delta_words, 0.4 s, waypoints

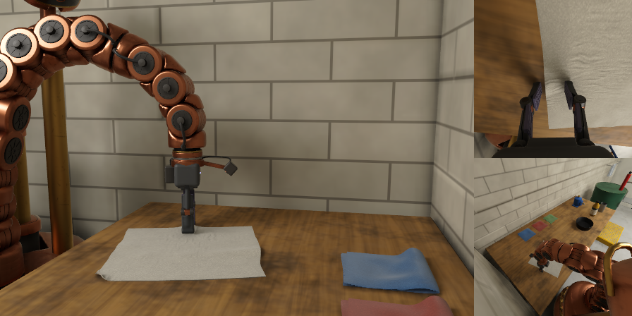R -105 282 936, 0 100 -3, 5 -3 -100, 42. Camera 297, 0 15 99, 100 0 0

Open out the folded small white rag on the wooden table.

R right 1 near 2 tipaway 0 close 8
